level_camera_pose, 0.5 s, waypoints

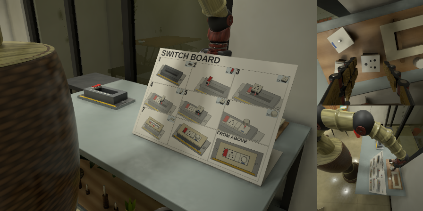R 206 324 892, 0 100 0, 63 0 -78, 59. Base. Camera 399, 0 37 93, 100 0 0
R552581473500600500563500422059 B500500500

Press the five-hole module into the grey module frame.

R552584473
